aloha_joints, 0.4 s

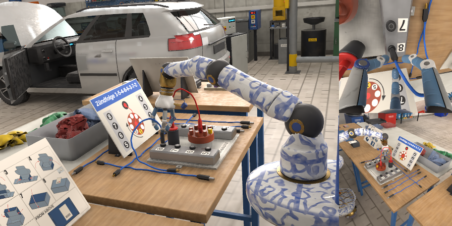R joints 18 62 -23 41 35 80 -96, 663 -231 960, 13 20 -97, 49 84 24, 33, tips 0 -25 147, 21 13 147, -21 12 147. Torso joints 544. Base. Camera -28 1111 1496, 42 -86 -30, -91 -41 -9
[0.321, 1.087, -0.402, 0.720, 0.609, 1.391, -1.676, 0.24, 0.000, -0.025, 0.147, 0.021, 0.013, 0.147, -0.021, 0.012, 0.147, 0.544, 0.000, 0.000, 0.000]

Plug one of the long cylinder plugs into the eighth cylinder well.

[0.316, 1.091, -0.395, 0.766, 0.609, 1.345, -1.695, 0.24, 0.000, -0.025, 0.147, 0.022, 0.013, 0.147, -0.021, 0.013, 0.147, 0.544, 0.000, 0.000, 0.000]
